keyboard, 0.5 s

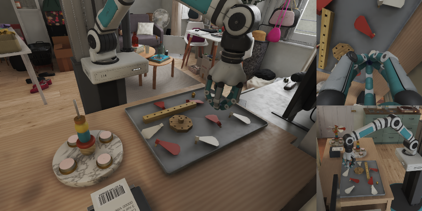R 214 301 469, 0 100 0, 1 0 -100, 13, tips 0 -15 146, 14 -4 146, 9 12 146, -9 12 146, -14 -5 146. Base. Camera 431, 2 56 83, 100 -3 0

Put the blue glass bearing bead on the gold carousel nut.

> a105 r45 s32 x13
